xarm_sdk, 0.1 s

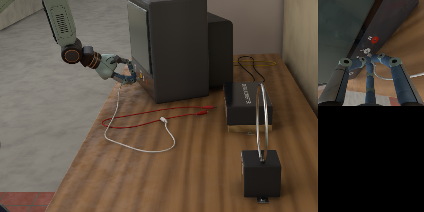R 386 507 59, 75 38 -54, -48 -25 -84, 6, tips 0 -9 142, 12 3 144, -11 3 144. Base. Camera 649 -1134 569, -10 93 -35, 99 8 -6
arm.set_servo_cartesian([386.3, 506.5, 59.2, -122.9, -0.1, -63.2])
arm.set_gripper_position(35)
arm.move_thumb(0.0, -8.8, 142.5)
arm.move_index(11.5, 3.1, 144.2)
arm.move_middle(-11.4, 3.4, 143.8)
base.move(0.0, 0.0, 0.0)

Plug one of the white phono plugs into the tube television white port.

arm.set_servo_cartesian([388.7, 509.2, 57.2, -123.0, 0.6, -63.2])
arm.set_gripper_position(0)
arm.move_thumb(0.0, -8.6, 142.4)
arm.move_index(3.7, 2.3, 140.3)
arm.move_middle(-3.7, 2.3, 140.5)
base.move(0.0, -0.1, 0.0)
